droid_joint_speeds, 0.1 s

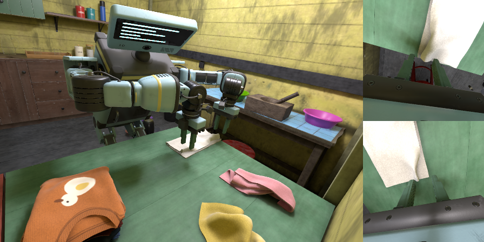R joints 131 13 -91 88 97 -88 -18, 524 -1 844, -1 6 -100, 100 5 0, 36. L joints 131 50 -90 108 97 -90 -27, 509 227 846, 0 -7 -100, -100 -9 1, 39. Torso joints 273. Base. Camera 934 -439 1203, -66 63 -41, 65 75 12

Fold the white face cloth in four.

[0.02, 0.11, 0.02, 0.10, 0.01, -0.02, 0.17, 0.67, -0.03, 0.15, 0.09, -0.02, 0.14, 0.09, 0.23, 0.65, 0.000, 0.000, 0.000, 0.00]
